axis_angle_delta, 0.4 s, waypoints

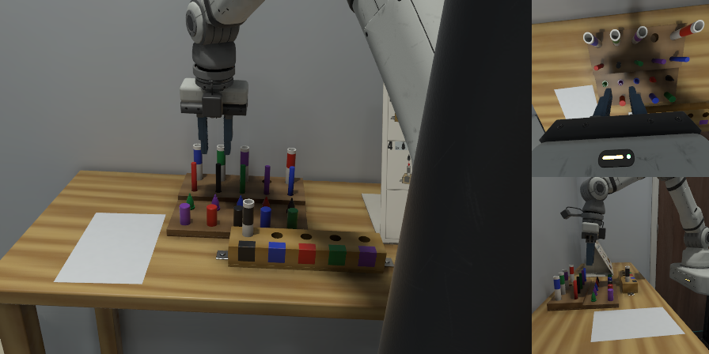R 632 261 138, 11 -1 -99, -7 -100 1, 30. Base. Camera -177 219 463, 90 -6 -43, -4 -100 4

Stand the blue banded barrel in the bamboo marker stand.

position: 9.6 3.9 -0.3; rotation: 0.23 -0.69 0.69 0.7
base: 0.0 0.0 0.0
